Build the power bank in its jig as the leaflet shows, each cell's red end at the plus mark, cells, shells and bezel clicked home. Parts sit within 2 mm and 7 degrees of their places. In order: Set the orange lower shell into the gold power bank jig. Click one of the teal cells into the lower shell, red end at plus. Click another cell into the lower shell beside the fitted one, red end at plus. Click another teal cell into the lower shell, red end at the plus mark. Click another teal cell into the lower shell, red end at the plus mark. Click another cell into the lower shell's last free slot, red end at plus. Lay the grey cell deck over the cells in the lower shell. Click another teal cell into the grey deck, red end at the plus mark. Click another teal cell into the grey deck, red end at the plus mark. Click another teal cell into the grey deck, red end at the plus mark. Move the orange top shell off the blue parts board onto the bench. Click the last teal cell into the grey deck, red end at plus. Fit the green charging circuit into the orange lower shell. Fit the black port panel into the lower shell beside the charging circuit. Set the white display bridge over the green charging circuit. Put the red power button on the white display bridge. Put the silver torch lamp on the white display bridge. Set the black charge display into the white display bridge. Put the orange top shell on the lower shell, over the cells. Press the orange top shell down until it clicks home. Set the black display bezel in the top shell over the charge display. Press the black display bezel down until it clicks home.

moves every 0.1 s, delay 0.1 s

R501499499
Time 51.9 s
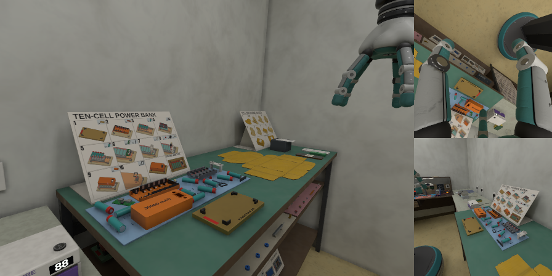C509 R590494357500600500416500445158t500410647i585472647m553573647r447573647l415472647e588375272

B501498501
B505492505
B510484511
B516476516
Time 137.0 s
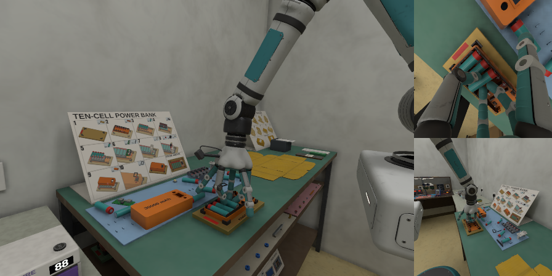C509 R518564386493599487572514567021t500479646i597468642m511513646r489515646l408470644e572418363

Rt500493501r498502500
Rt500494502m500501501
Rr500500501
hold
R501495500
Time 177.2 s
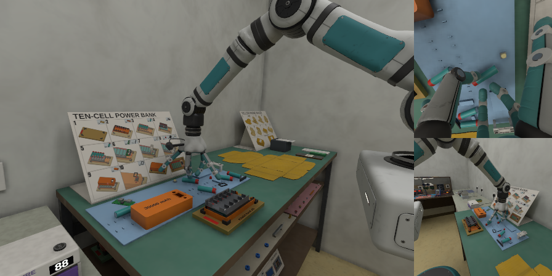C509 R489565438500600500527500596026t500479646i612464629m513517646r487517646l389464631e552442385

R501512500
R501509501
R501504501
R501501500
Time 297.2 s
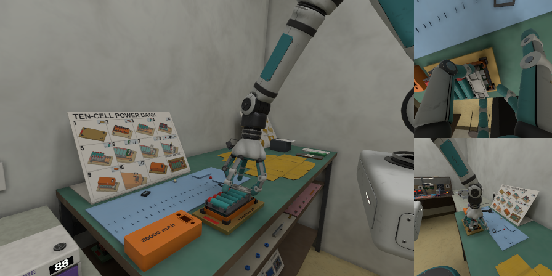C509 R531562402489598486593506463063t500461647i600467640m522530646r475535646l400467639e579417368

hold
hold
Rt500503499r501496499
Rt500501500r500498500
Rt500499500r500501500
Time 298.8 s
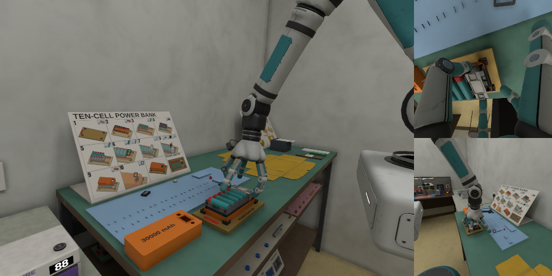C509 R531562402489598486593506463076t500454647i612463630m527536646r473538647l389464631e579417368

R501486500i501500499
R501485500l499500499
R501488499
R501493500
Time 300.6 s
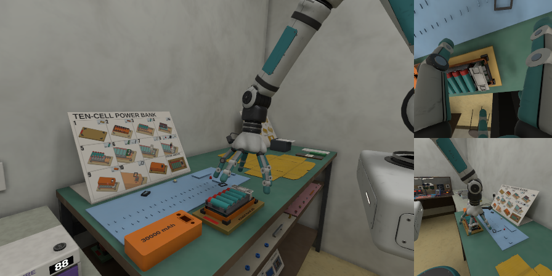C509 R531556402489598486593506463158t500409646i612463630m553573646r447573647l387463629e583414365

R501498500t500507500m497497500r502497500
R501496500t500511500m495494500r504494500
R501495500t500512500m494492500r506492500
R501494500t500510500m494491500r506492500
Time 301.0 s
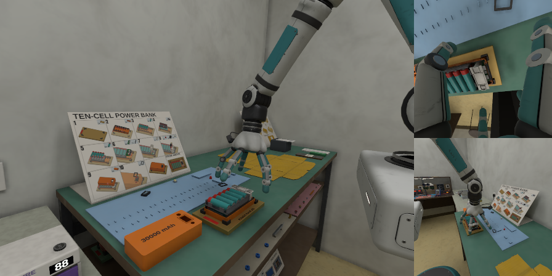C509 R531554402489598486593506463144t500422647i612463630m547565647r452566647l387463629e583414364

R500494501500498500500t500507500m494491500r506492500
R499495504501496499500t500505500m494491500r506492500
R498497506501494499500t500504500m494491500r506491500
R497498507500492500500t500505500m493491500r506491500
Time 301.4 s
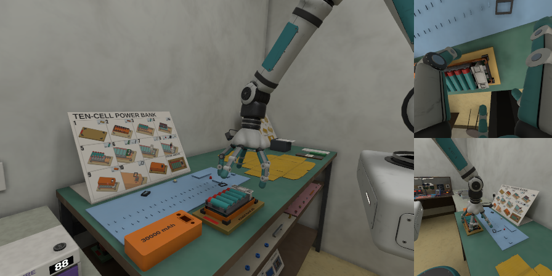C509 R530553404490599486595505469122t500429647i612463630m540555647r459556647l387463629e583414364

R496499509500491500500t500506500m493491500r506491500
R496499510501490499500t500507500m493491500r507491500
R496499510501489499500t500508500m493490500r507491500
R495499510501489499500t500508500m493490500r507491500
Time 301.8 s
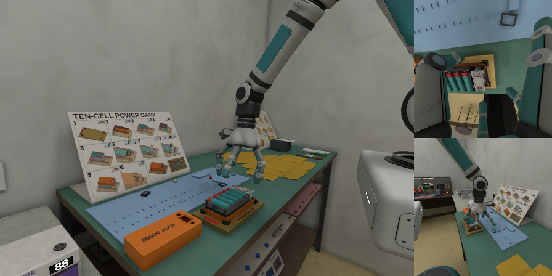C509 R528553408493599486598504482102t500436647i612463630m533545647r466546647l387464629e581416367

R495499511501488500500t500508500m493490500r507491500
R495500512501488500500t500508500m493490496r507491498
R495500512502488499500t500509500m493490492r507490494
R495499511502488499500t500510500m493491489r507490490
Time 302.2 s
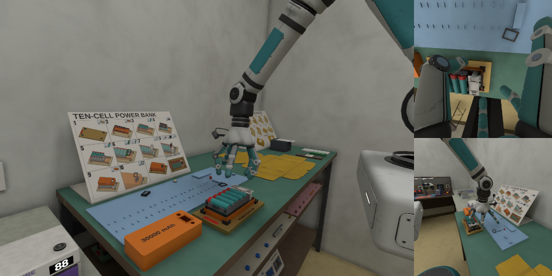C509 R526553413497599487600503500075t500446647i612463630m524533643r475535645l387464629e578418370

R495499511501487500500t500510499m494492489r506491488
R495499512501487500500t500511495m494492493r506492491
R495499512502488500500t500511491m494492497r506492495
R494499511502488500500t500511488m494492499r506491498
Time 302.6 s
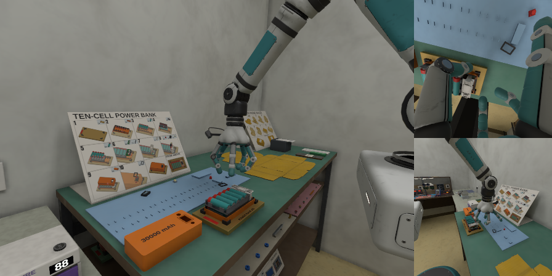C509 R523553419500599489598502521045t500462640i612463630m515522633r483523633l387464629e575420372

R495499511501488500500t500510491m494491500r506491500
R495499512501488500500t500510495m497495500r507491500
R495499512502488500500t500508498m497496500r503496500
R495499511502487500500t500507499m497497499r503496499
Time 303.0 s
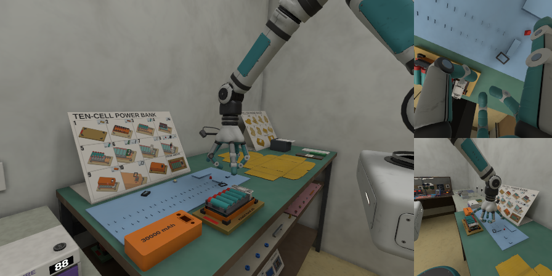C509 R521553423502600491593502537027t500473633i612463630m511515633r489515633l387464629e573422375

R495500511501487500500t500505500
R494499511501488500500t500506500
R495499512502488500500t500505500r501499500
R495499511502488500500t500505499
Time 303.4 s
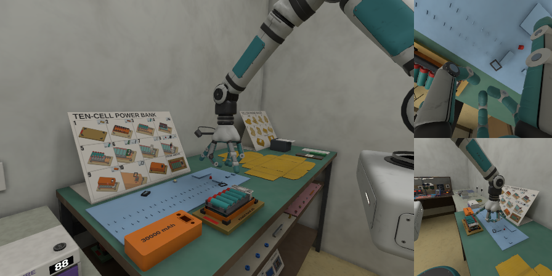C509 R518553428504600493584500554018t500480633i612463630m509513632r491513632l387464629e570424377

R495499511502488500500t500501499
R495500511501487500500t500505497i498501502m497496497r503496497l502501502
R495499512501487501500t500501500i501500500m500499500r500499500l499500500
R495499512502488501500t500501499m500499499r501499499l500500501
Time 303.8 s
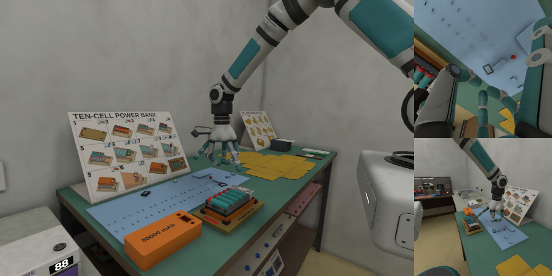C509 R516553433505600496573500569012t500484631i612464630m508511631r492511631l388464630e568426379

R495499512502488501500t500506496i497501502m497495496r504495496l504501503
R495500511501488500500t500499501i500499500m501501501r499501501l501500500
R495499512501488500500t500503499i499500500m498498499r502498499l501500501
R495499511502487501500t500498503i504499496m502503503r498504502
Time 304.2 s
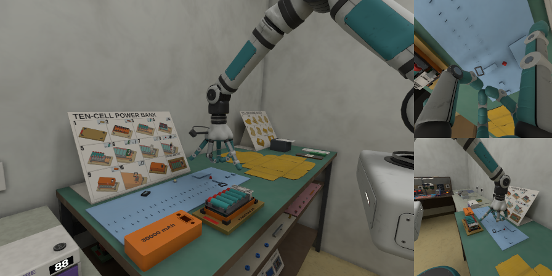C509 R513553439505600499557498582009t500486630i609464633m507510630r493509631l391465633e567428381

R496499511502487501500t500499502
R495500511501488501500i504499496r498503502l496499496
R495501512501488501500
R495503512501488501500
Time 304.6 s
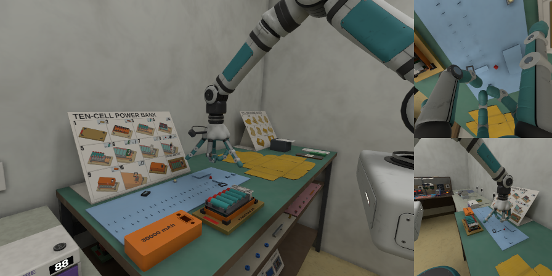C509 R510553443504600501543497590014t500485632i609465633m509512632r491512632l389464631e565430383

R495505511502488501500l497499497
R496507510502489501500
R497509509501490501500
R498511507500492501500
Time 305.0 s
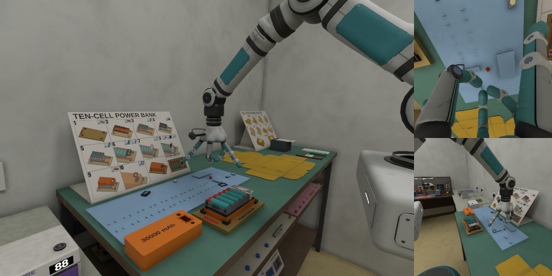C509 R508557448502600503526496596014t500485632i609465633m509512632r491512633l389464631e563433386

R498512506500494501500
R498512504501496501500
R499511502501497501500
R500511501500498500500
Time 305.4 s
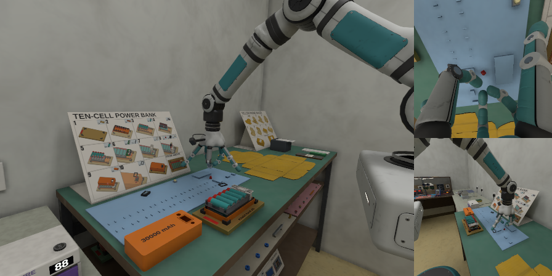C509 R507562450501600504521496598014t500485632i609465633m509512632r491512633l389464631e562436388

R501509501500498500500
R501508501
R501507500
R500506500
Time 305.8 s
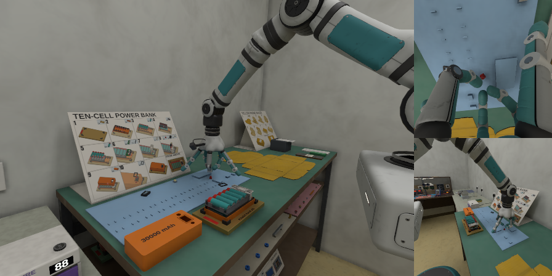C509 R507566451501600504519496598014t500485632i609465633m509512632r491512633l389464631e560439390

R500505500
R500504500
R501503500
R501502500
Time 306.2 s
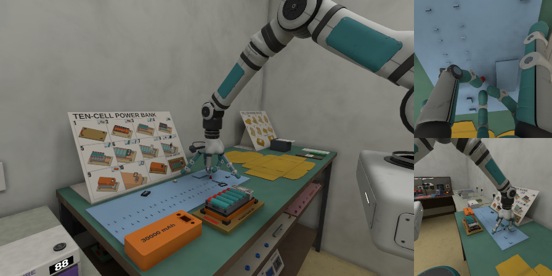C509 R507568451501600504519496598014t500485632i609465633m509512632r491512633l389464631e560440391

hold
hold
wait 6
R501505499
R501509499
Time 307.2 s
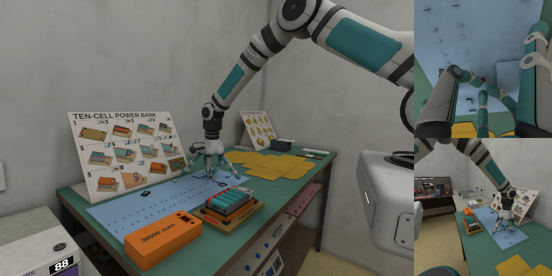C509 R507569451501600504519496598014t500485632i609465633m509512632r491512633l389464630e559440391

R501510500
R501507501
R501504500
R501501499500501500500
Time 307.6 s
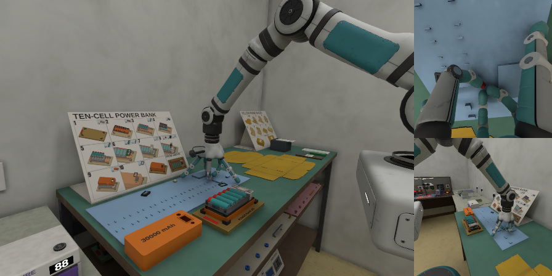C509 R507573451501600504519496598014t500485632i609465633m509512632r491512633l389464630e558442392

R501499499
hold
Rt500501500m499499500r501499500l499499499
Rt500505500m497496500r503496500
hold
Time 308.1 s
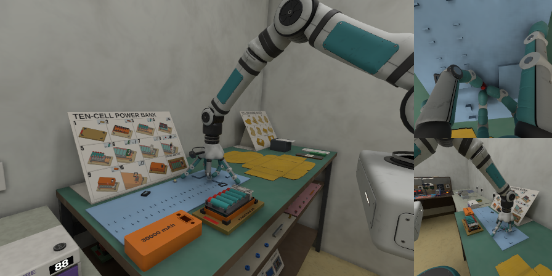C509 R507573451501600504520496598013t500485632i609465633m509512632r491512633l388464630e558442392

Rt500505500m497496500r503496500l499500499
Rt500501500m499500500
Rm499500499r501499499
Ri503499497l500501500
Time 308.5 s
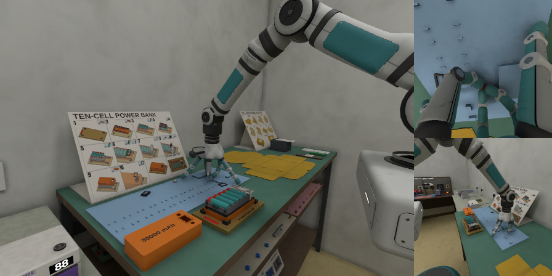C509 R507573451501600504520496598007t500489633i609465633m507509633r493509634l389464631e558442392

hold
Ri502499498
hold
hold
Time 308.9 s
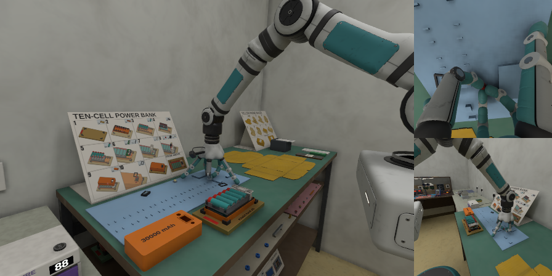C509 R507573451501600504520496598007t500489633i608465634m507509633r493509633l392466633e558442392

hold
R501498500
R501497500
R501496500t500501499m499499499l498498498
R501493499
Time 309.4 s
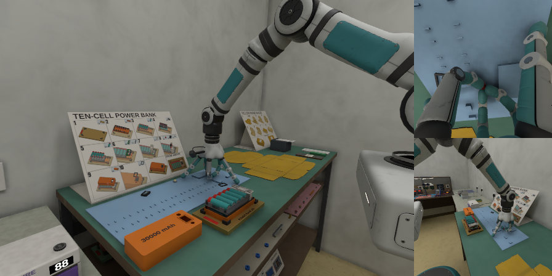C509 R507572451501600504520496598007t500489633i608465634m507509633r493509633l392465633e559442392

R501489499
R501483498
R503478495501501500500l499500499
R506475489501503500500
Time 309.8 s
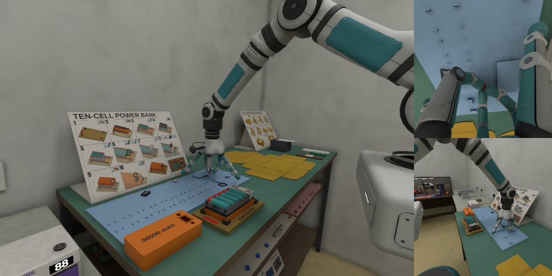C509 R508566450501600505520495598007t500489632i608465634m507509633r493509633l390464632e561438389

R510475481501505500500
R515481471501508500500
R520488462501510499500
R522495456501511499500
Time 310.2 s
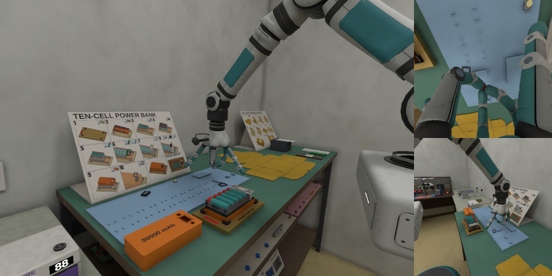C509 R513558438502600506531493595007t500489632i608465634m507509633r493509633l391465633e566428380

R523498454502512499500
R524499454502512499500
R524499455502512499500
R523500456501512499500
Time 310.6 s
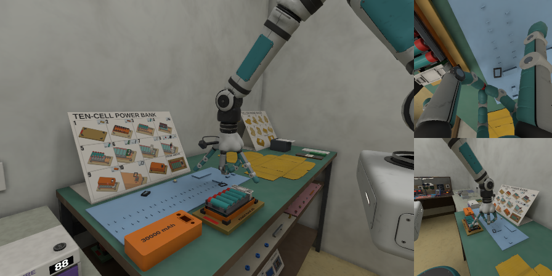C509 R524557416505599509549489587007t500489632i608465634m507509633r493509633l392465633e573419369

R522500458501511499500
R519499463501510499500
R517499468501508499500
R514500474500507499500
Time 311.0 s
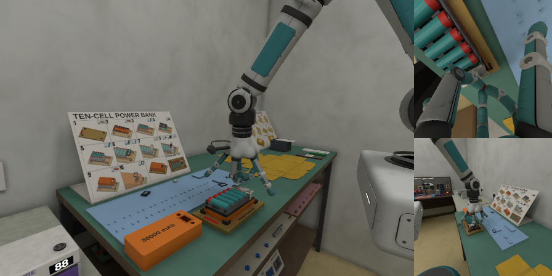C509 R532558401507599511560487579007t500489632i608465634m507509633r493509633l392465633e578415360

R511500479500506499500
R507501486500504499500
R505503492
R503502497
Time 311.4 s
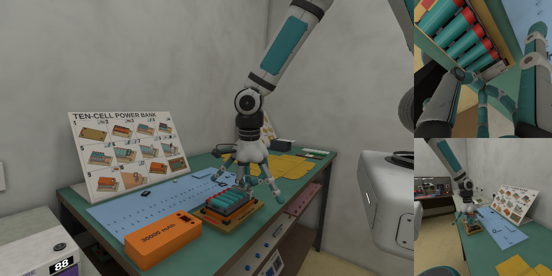C509 R535558395509599511564486576007t500489632i608465634m507509633r493509633l392465633e579414357

hold
hold
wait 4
R501501501
R501503501500501499500
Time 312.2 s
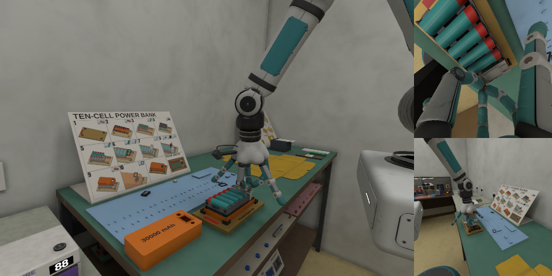C509 R535559395509599510564486576007t500489632i608465634m507509633r493509633l392465633e579414357

R501503501
R501503500500500500500
R501503500
R501502500
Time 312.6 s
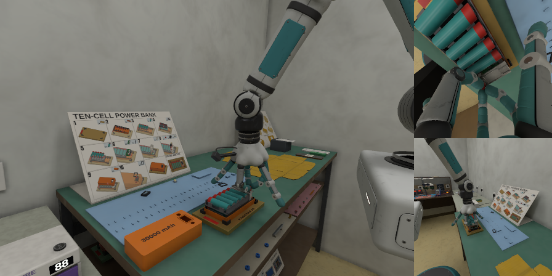C509 R535560396510599510564486575007t500489632i608465634m507509633r493509633l392465633e577414358

R501501501
hold
hold
hold
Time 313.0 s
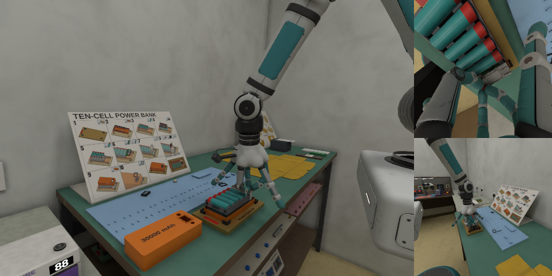C509 R535561396510599510564486575007t500489632i608465634m507509633r493509633l392465633e577415359

Ri501500499m499500500l499500499
Ri501500500m500499500r500499500l499500500
Rt500499500m500501500r500501500
Rm501501500r499501500l499500499
Rt500498500i500499500m501502500r499502500l500499500
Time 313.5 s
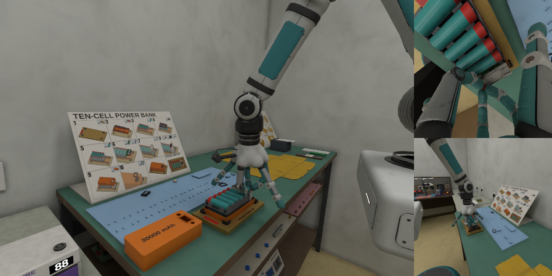C509 R535561396510599510564486575007t500489632i608465634m507509633r493509633l392465633e577415359

Rt500497500i502499499m502502500r498503500l498499499
Ri503499497l497499498
Ri503499497l497499497
Ri504499497
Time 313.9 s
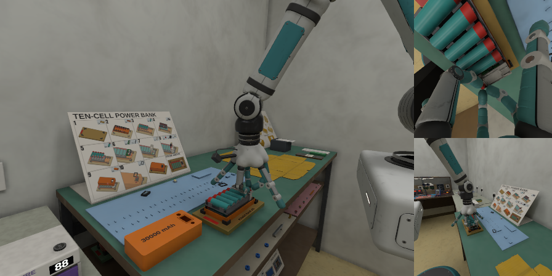C509 R535561396510599510564486575013t500486632i608464633m509511633r491512633l390464632e577415359

Rr500500499
R501497500l499500499
R501492500m499501500
R501489500
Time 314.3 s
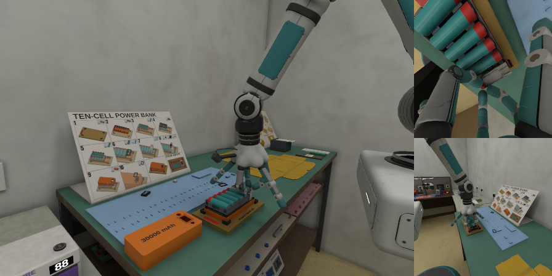C509 R535560396510599510564486575014t500485632i612464630m509512633r491512632l388463630e578414358

R501490500
R501493500
hold
hold
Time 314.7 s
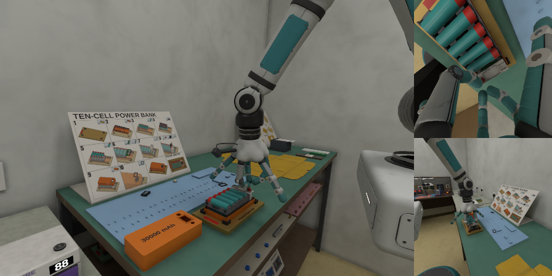C509 R534557396509599510564486575014t500485632i612463630m508512633r491512632l388463630e580413357

hold
R497494503500495500500t500498500m501501499r500501500
R490489508500488500500
R477491516499476500500m501501500
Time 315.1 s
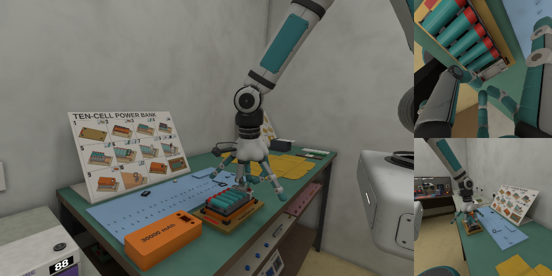C509 R533555397509599511560486579015t500484632i612463630m509513632r491512632l388463630e581413356

R466496524498465501500
R460499528498458501500
R458500529498456500500
R458500530498456500500
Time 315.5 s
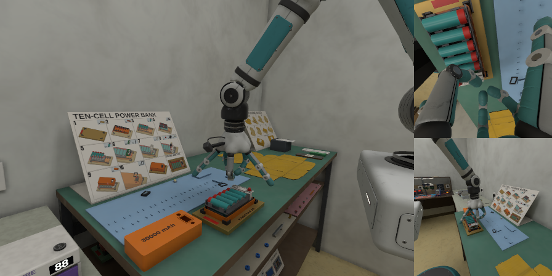C509 R516554408502599511504489599016t500484632i612463630m509513633r491513632l388464630e573417363

R457499530498455500500
R457499530499454499500
R457499530499454499500
R457499530499454499500
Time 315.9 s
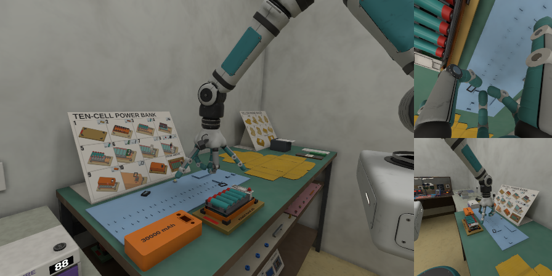C509 R499554420498600508448492585016t500484632i612463630m509513633r491513632l388464630e562426371

R457499530499454499500
R457503530500455499500
R459508529500457499500
R469521522500467499500
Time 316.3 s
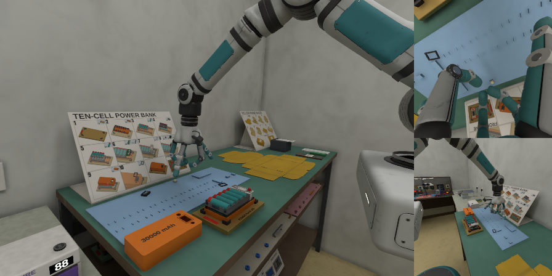C509 R478556434496600504404495527016t500484632i612463629m509513633r491513632l388464630e551440380

R481532514501479500500
R491530507501489501500
R497521502
R501510500
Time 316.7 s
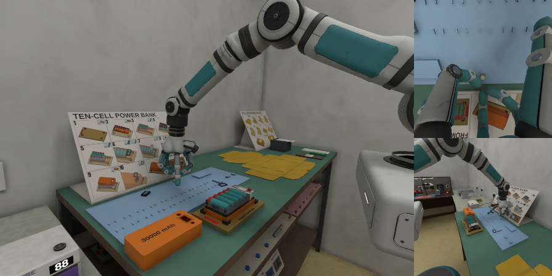C509 R472568438496600503400496507016t500484632i612463630m509513633r491513632l388464630e545450385

hold
R501499500500500500500
hold
hold
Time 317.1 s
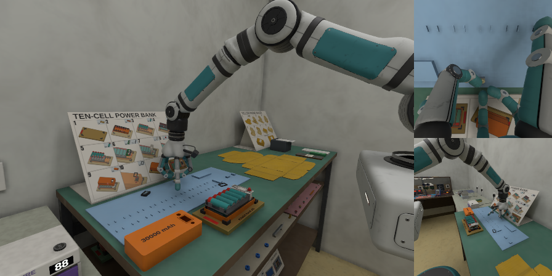C509 R472569438496600504400496507016t500484632i612463630m509513633r491513632l388464630e544451385

hold
hold
R502502500500507500500
R502505500500514500500
R501506500500518500500
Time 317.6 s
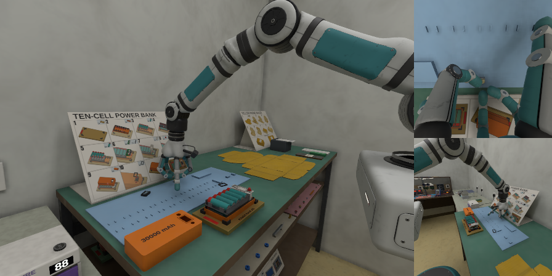C509 R472569438496600504401496514016t500484632i612463629m509513633r491513632l388464630e544451385

R501506501500519500500
R501506501500517500500
R501504501500513500500
R501502500500508501500
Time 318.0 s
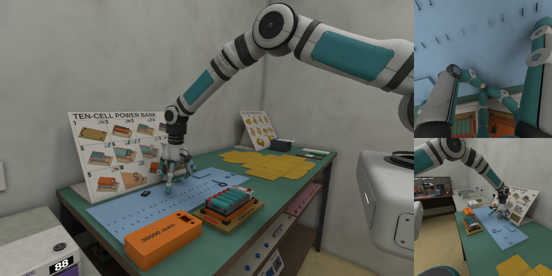C509 R472572438498600505408496539016t500484632i612463629m509513633r491513632l388464630e543453386

hold
R502499500500500500500
hold
hold
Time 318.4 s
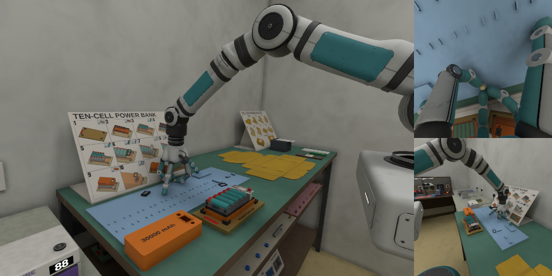C509 R472573438497600505410496543016t500484632i612463629m509513633r491513632l388464630e543453386

Rt500501500m499498500r501499500
Rt500505500m497496500r503496500
Rm497496500
Rt500505500m497496500r503496500
Rt500501500m500499500r500499500
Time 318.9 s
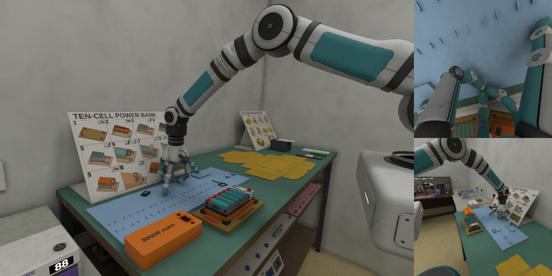C509 R472573438497600505410496543009t500487633i612463629m507510634r493510634l388464630e543453386

Ri499500501m500499499r500499499l501500501
Ri498501502l502501502
hold
Ri498501502l502501502
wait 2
R501499500
R501498500
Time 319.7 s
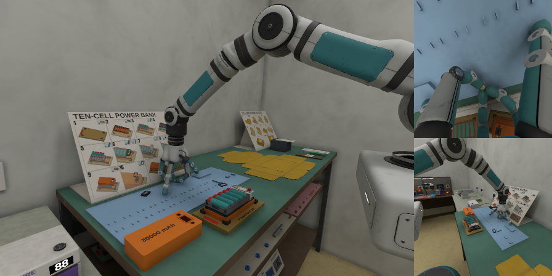C509 R472573438497600505410496543009t500487633i610464632m508510633r492510633l390464632e543453386

R501497500
R501496500r501500499
R501492500
R501488499
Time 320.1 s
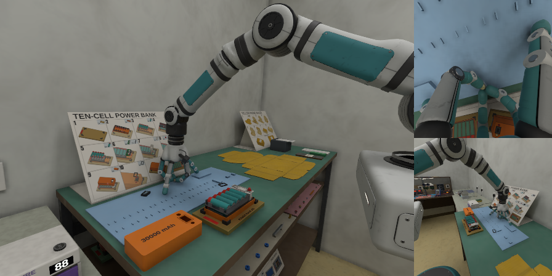C509 R472572438498600505410496543009t500487633i610464632m508510633r492510633l390465632e543453385

R502481499m499500499
R504476498
R511473493
R521474487t500501499m499500500
